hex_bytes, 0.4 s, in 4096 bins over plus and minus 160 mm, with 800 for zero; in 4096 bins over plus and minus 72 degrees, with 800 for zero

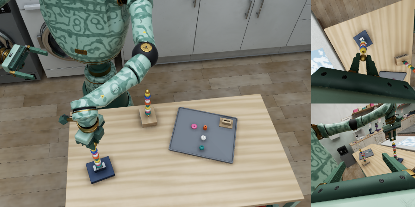R -462 887 861, 96 7 -25, -26 14 -96, 110. L -216 973 554, -1 100 0, 39 0 92, 19. Base. Camera 1204, 0 80 60, 100 0 0

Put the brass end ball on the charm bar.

8008008008008008000008157ED8068008037F1DF7800800800
